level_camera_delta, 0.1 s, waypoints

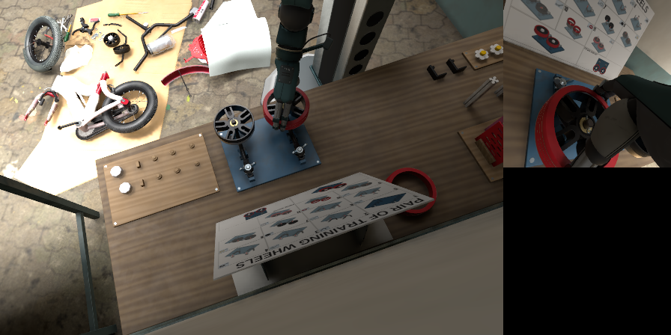R 40 730 438, 0 100 -2, -29 -2 -96, 96, tips 15 -23 117, 22 113 120, 5 112 122. Base. Camera 825, -7 94 34, 100 7 0

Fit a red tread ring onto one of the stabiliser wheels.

R500505501501500500500t501533508i498476506m499487501 B500500500
